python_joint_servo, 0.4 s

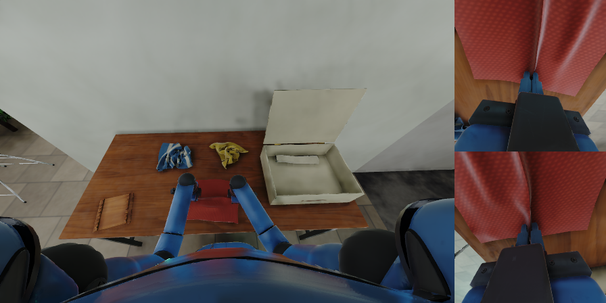R joints -26 -1 94 0 -94 -59, 394 -64 16, 0 0 -100, 100 -10 0, 9. L joints -8 -3 96 0 -93 -87, 416 166 16, 0 0 -100, -100 9 -1, 5. Torso joints 756. Base. Camera 102 -4 873, 60 -2 -80, -4 -100 0
right.servo_j([-0.448, -0.017, 1.648, 0.005, -1.633, -1.027])
right.gripper.move(0.009)
left.servo_j([-0.142, -0.047, 1.679, 0.004, -1.628, -1.518])
left.gripper.move(0.005)
torso.move(0.756)
base.move(0.000, 0.000, 0.000)

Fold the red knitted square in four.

right.servo_j([-0.449, -0.014, 1.645, 0.005, -1.635, -1.026])
right.gripper.move(0.003)
left.servo_j([-0.140, -0.047, 1.668, 0.002, -1.620, -1.519])
left.gripper.move(0.000)
